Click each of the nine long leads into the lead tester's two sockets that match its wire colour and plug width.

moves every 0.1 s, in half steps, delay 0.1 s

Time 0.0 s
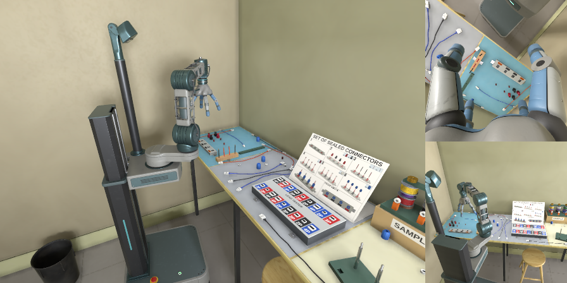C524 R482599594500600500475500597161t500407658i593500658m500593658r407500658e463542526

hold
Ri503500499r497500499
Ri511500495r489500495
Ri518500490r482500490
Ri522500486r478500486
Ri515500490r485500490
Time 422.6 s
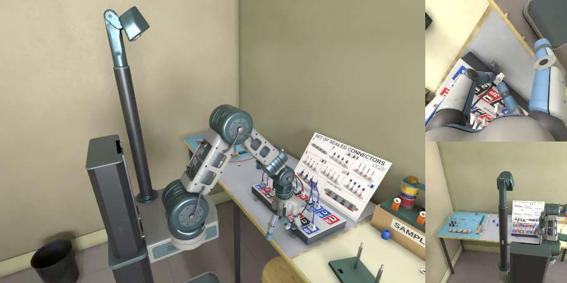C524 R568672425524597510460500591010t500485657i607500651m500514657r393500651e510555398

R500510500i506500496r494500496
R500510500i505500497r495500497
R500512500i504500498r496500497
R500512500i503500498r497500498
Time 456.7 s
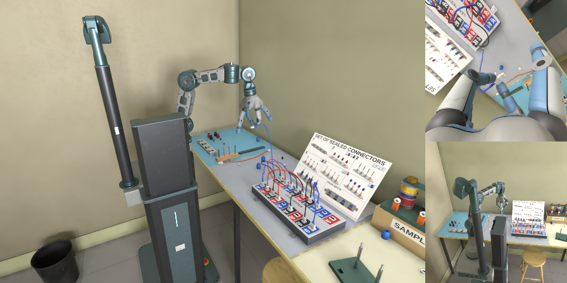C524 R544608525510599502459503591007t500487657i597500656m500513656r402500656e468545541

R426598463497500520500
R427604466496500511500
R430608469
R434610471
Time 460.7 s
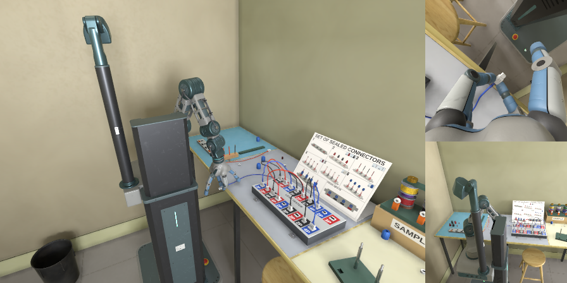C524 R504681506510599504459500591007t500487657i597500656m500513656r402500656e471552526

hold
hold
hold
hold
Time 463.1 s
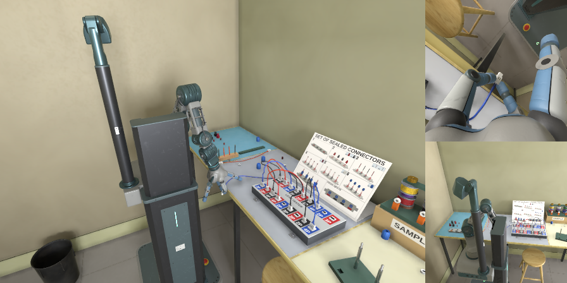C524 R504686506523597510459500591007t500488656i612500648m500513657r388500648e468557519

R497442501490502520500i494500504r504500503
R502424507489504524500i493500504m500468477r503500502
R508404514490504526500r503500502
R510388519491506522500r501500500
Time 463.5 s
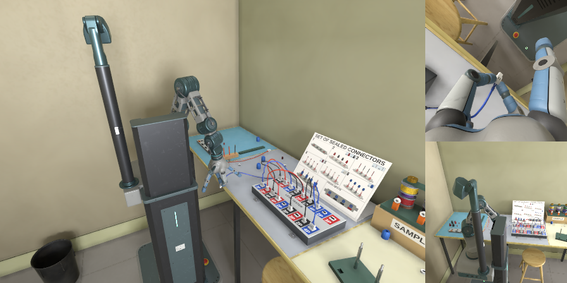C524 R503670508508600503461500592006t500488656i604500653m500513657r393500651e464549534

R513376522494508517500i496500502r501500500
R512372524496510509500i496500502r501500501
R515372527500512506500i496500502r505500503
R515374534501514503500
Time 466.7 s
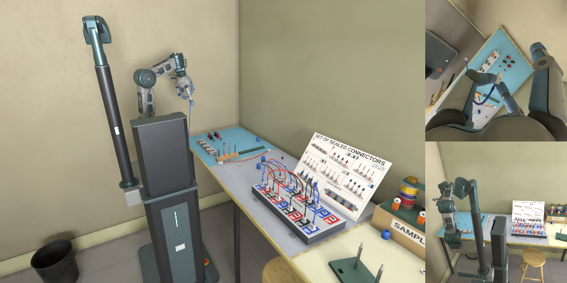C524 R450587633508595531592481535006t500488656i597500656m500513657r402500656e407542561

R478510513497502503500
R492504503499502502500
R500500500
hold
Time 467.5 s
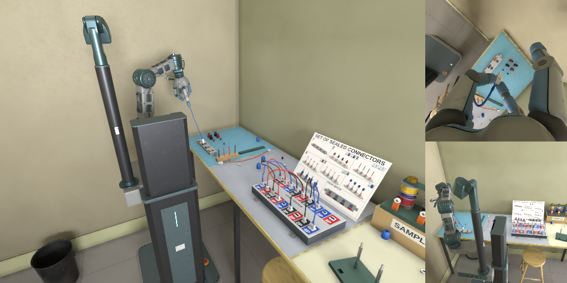C524 R447588635507595530593483534006t500488656i597500656m500513657r402500656e406543561

hold
hold
B497500498
B490500494
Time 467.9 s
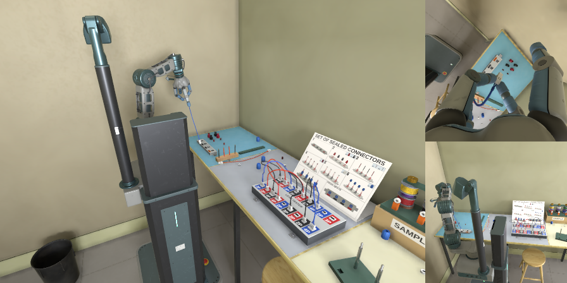C524 R447588635507595530593483534006t500488656i597500656m500513657r402500656e407543561

B480500487
B470501481
B461501476
B454501473
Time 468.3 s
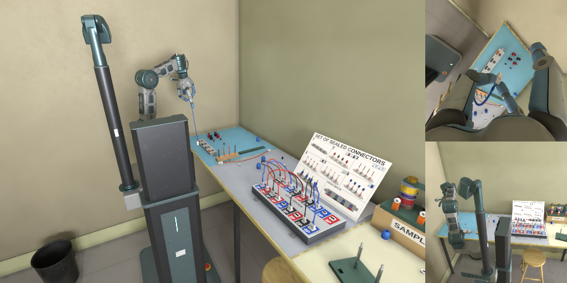C524 R459588622509595529594483529006t500488656i597500656m500513657r402500656e414543551

B448502470
R501500498 B442502465
R503500499 B437502464
B435502463
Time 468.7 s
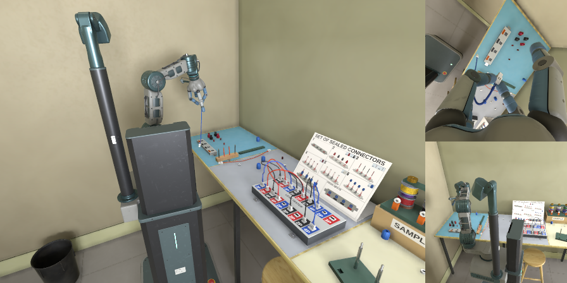C524 R480588594511595528597483519006t500488656i597500656m500513657r402500656e428543528

B433503462
R500500500 B433503462
B434502463
B437502465
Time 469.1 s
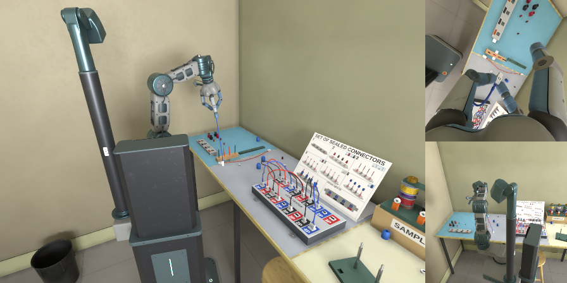C524 R501588559515595527598483507006t500488656i597500656m500513657r402500656e441543500

B441502466
B446502469
B452501474
B460501478
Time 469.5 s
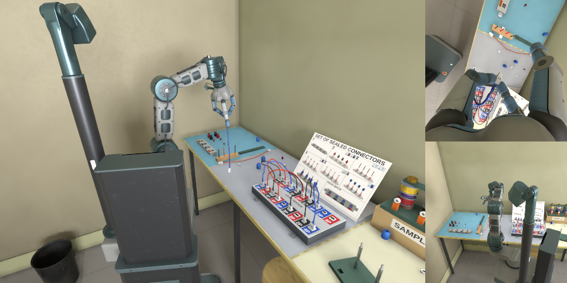C524 R514588529517595525598483498006t500488656i597500656m500513657r402500656e450543475

B468501482
R499500504 B477501486
B487501493
B496500497
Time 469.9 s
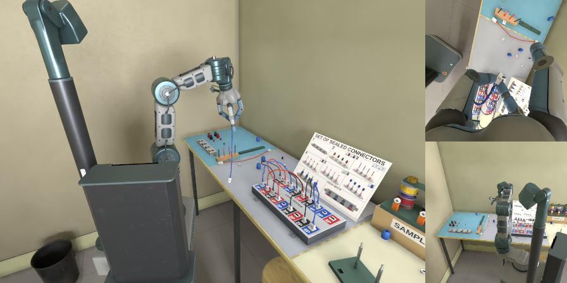C524 R519588515518595525598483493006t500488656i597500656m500513657r402500656e452543464

B500500495
B501500486
R501500498 B502500475
B503500466
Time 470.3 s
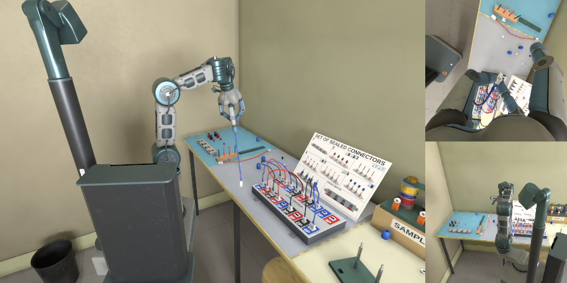C524 R523588513519595524598483490006t500488656i597500656m500513657r402500656e454543465

R502502501 B503500458
B503500451
B503500445
B504500439
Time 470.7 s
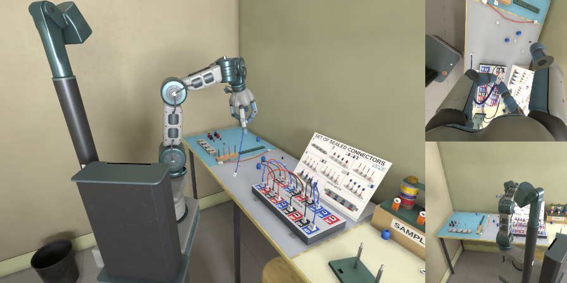C524 R538588502523595521595483476006t500488656i597500656m500513657r402500656e463543464

B505500434
R503500499 B505500429
B505500425
B505500421
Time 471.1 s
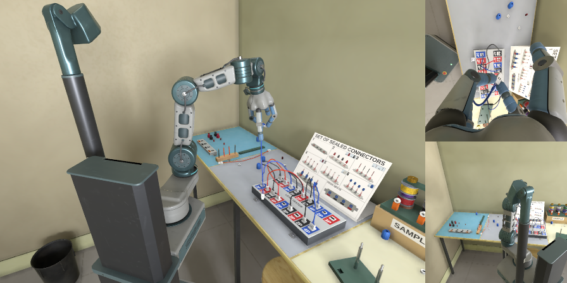C524 R557588482526595515588483456006t500488656i597500656m500513657r402500656e476543461

B506500419
B506500419
B506500419
B505500419
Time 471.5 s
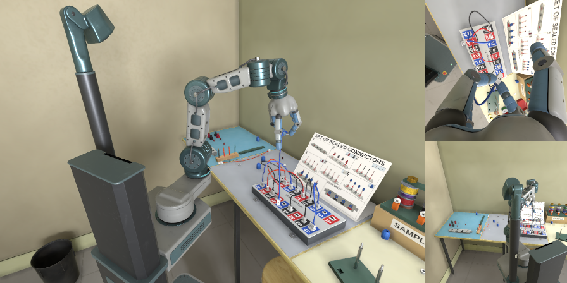C524 R573588455529595509575483436006t500488656i597500656m500513657r402500656e489543455

B505500421
B505500425
B505500429
B505500434
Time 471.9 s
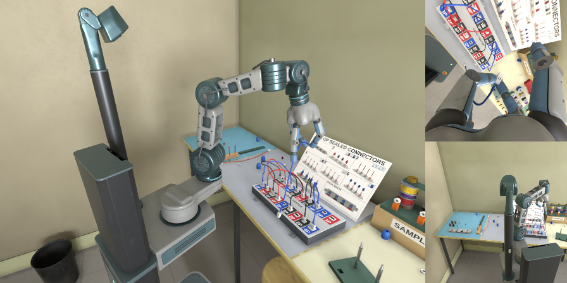C524 R581588427531595502558483420006t500488656i597500656m500513657r402500656e500543446

B505500440
B504500446
R499498502 B503500453
B503500461
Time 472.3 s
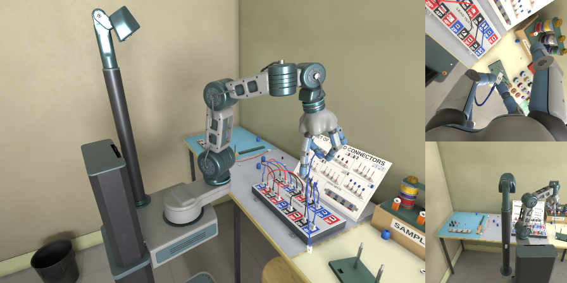C524 R583588405530595496544483412006t500488656i597500656m500513657r402500656e506543438

R499500502 B502500470
B502500479
B501501488
R499498502
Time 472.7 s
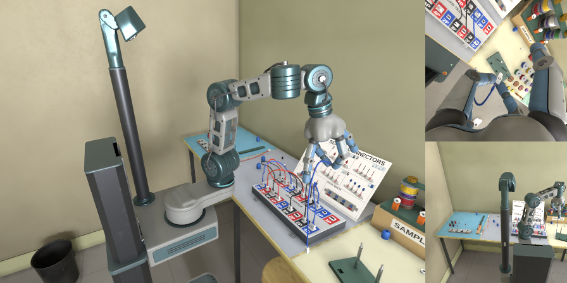C524 R583588397530595494537483409006t500488656i597500656m500513657r402500656e508543435

hold
hold
hold
hold
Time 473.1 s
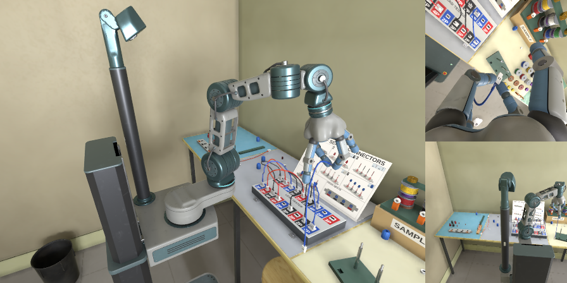C524 R583588397530595494537483409006t500488656i597500656m500513657r402500656e508543435

B500500500
hold
hold
hold
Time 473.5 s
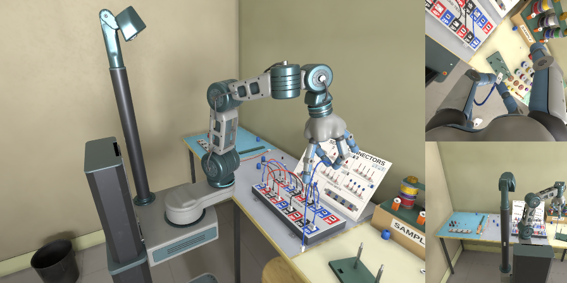C524 R583588397530595494537483409006t500488656i597500656m500513657r402500656e508543435

hold
hold
hold
hold
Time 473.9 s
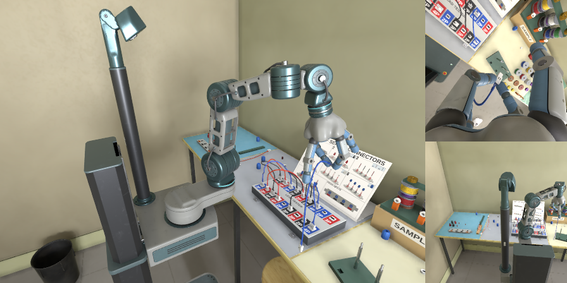C524 R583588397530595494537483409006t500488656i597500656m500513657r402500656e508543435

hold
hold
hold
hold
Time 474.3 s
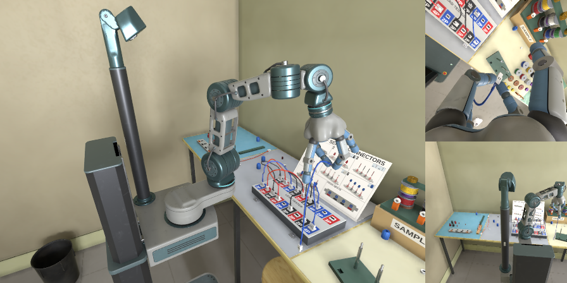C524 R583588397530595494537483409006t500488656i597500656m500513657r402500656e508543435

hold
hold
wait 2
R498512499500500504500t500517490m500474483r499500499
R494526498501500509500t500513492m500479487
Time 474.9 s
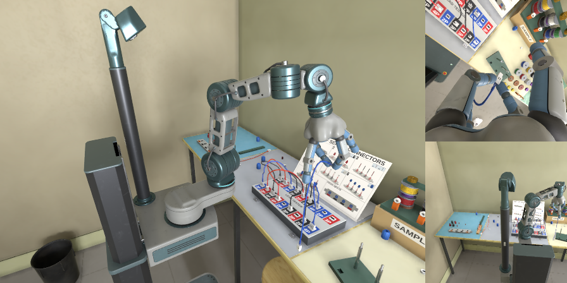C524 R583589397529596494537483409006t500488656i597500656m500513657r402500656e508543435

R491544496503500514500t500511494m500482490r500500499
R489560496503500520500t500509495m500485491r502500501
R494580504505500526500t500508496m500487493r502500501
R503590520507500526500t500507497m500488494
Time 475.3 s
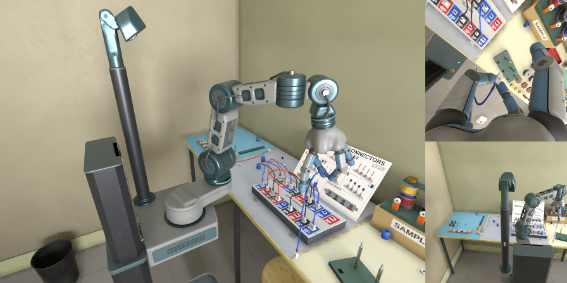C524 R581602397516599498539492408007t500487656i597500656m500514657r402500656e511545436

R523580545507500520500m500489494
R543564568506498513500t500507497m500490495
R553552580504498501500t500506497
R554548583505500493500
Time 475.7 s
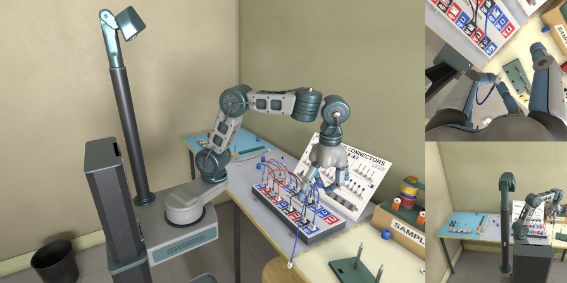C524 R588617409506600503541500409008t500487657i597500656m500514657r403500656e519548437

R555546581504500491500m500491496
R557546581
R561544581498500499500
R564544578496500505500
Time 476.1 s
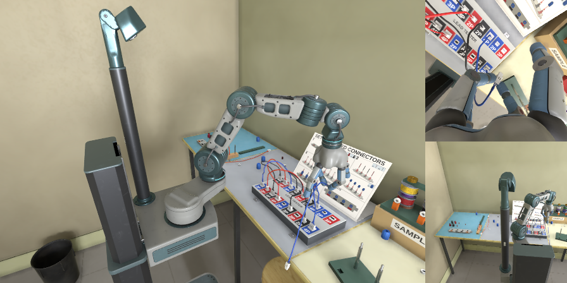C524 R600627426509600504540500409008t500487657i597500656m500514657r403500656e526552442

R568548575496500511500e578554525
R564558567494500515500e586564526
R550576553491498518500
R535592532490498520500
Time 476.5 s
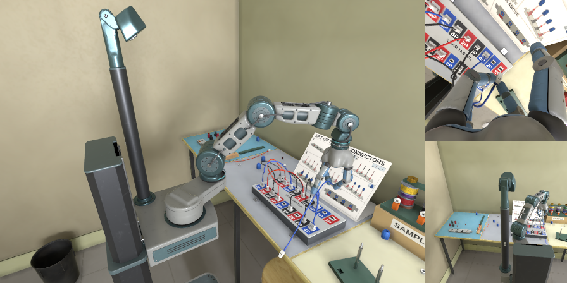C524 R613639440497600499541500409008t500487657i597500656m500514657r403500656e543564447

R517600513490500522500
R500596500486500525500
R484574492486500525500
R475552488488500525500
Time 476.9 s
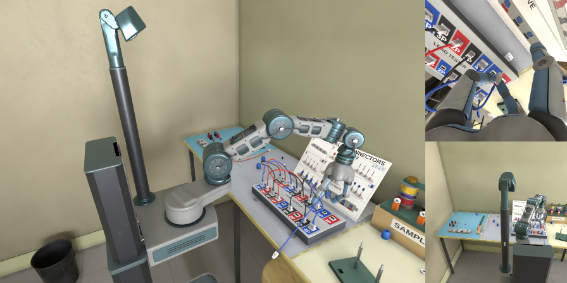C524 R613658441479597491541500409008t500487657i597500656m500514657r403500656e558577449

R475530488490500520500
R481516493493500512500
R490506498
R496502500499500502500
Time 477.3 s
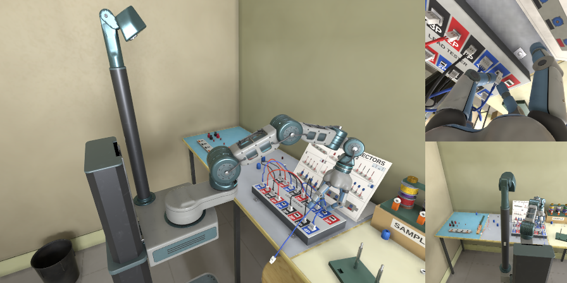C524 R609663439469594486541500409008t500487657i597500656m500514657r403500656e563580448

hold
hold
hold
hold
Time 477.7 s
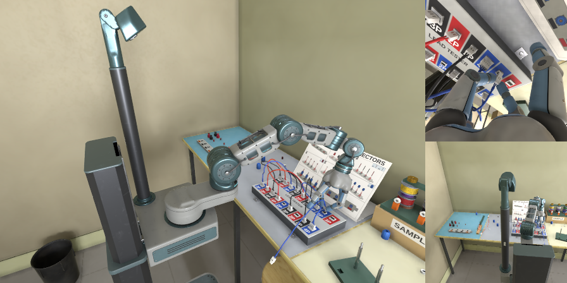C524 R609663439469594486540500409008t500487657i597500656m500514657r403500656e563580447

R496500499499498497500
R491502496497498497500
R489502496495498496500
R491502496497500497500
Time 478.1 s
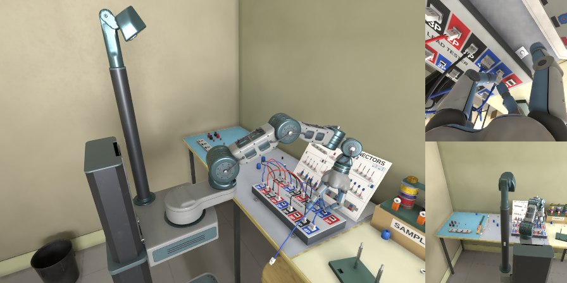C524 R607663438471594484541497409008t500487657i597500656m500514657r403500656e561578449

R494504498499500497500
R496508499
R498512499
R500514500
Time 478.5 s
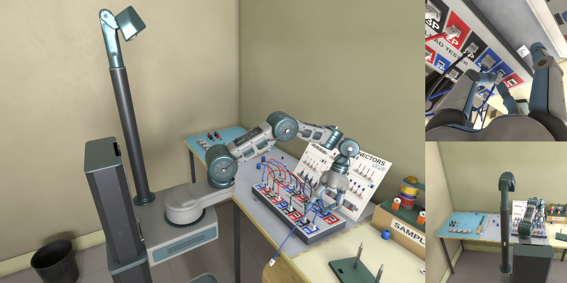C524 R607664438472595484541497409008t500487657i597500656m500514657r403500656e560577449

R506510502
R509506504502500501500
R513504505
R514502508502500501500
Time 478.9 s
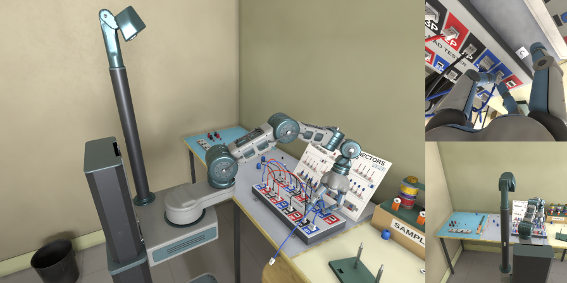C524 R608665438471595485541498409008t500487657i597500656m500514657r403500656e561579449

hold
hold
hold
R502502501
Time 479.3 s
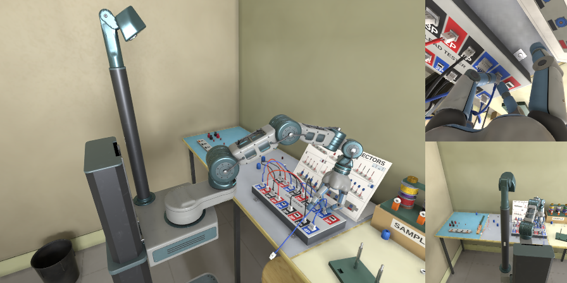C524 R609665439471595486541499409008t500487657i597500656m500514657r403500656e562580448

hold
hold
hold
hold
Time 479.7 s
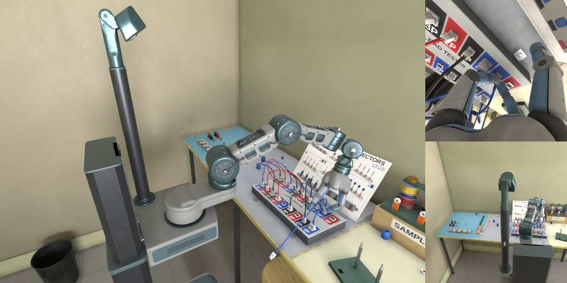C524 R609665439471595486541499409008t500487657i597500656m500514657r403500656e562580448

R501502503
R501504503t500510494i505500498m500482490r496500498
R501508503t500518489m500472481r495500497
R500514500t500521486i503500499m500467476r497500499
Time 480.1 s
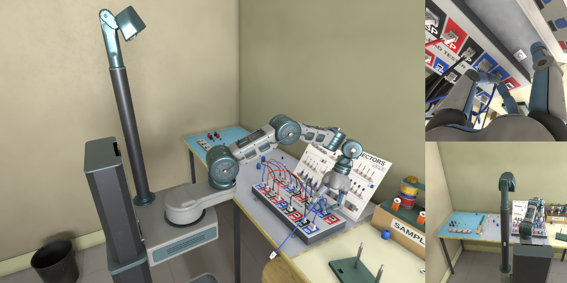C524 R609665439471595485541499409007t500488656i600500655m500514657r400500655e562581449

R500518500i499500500m500467476r501500500
R497522501r503500501
R499516502i498500501r503500501
Rt500520488i498500501
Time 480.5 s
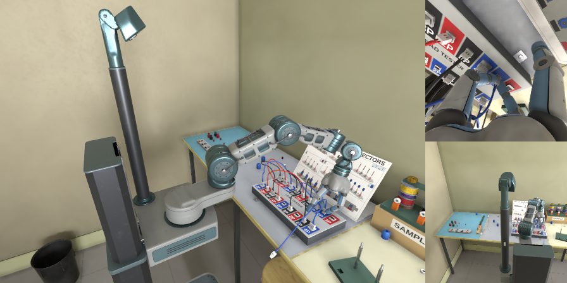C524 R609667439471595486541498409006t500489655i599500655m500514657r402500655e562581449

hold
hold
R500504500503498499500
R500498500504498495500m500468477
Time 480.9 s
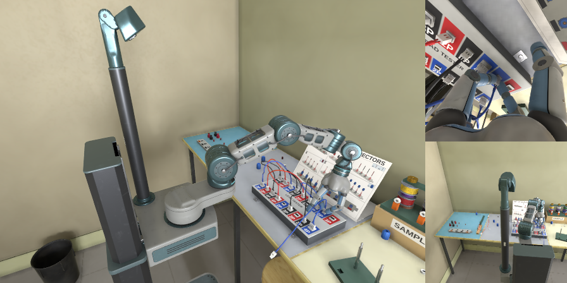C524 R609667439472595486541499409006t500489656i598500656m500513657r402500655e561581449

R499496502504500491500t500514492i507500497m500475484r494500497
R499498502504500491500t500503498i518500490m500491495r483500490
R500496500t500495501i520500487m500502500r479500487
R503494499t500494502i518500487m500504501r482500487
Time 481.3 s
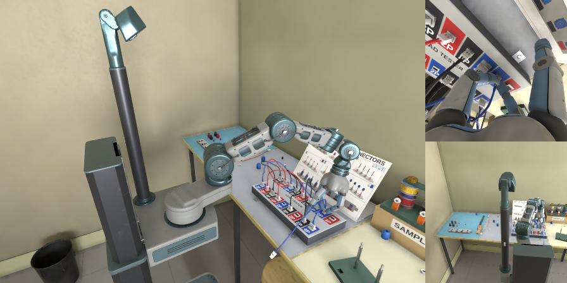C524 R609666439477596488541498409009t500487656i612500648m500515657r390500649e558578449

R504488500504500495500t500494502i512500490r484500487e489496500
R507480503505500491500i506500494r486500488
R513468505508500486500t500499500i502500498r489500490
R521460508512500481500t500501500i502500498r493500493
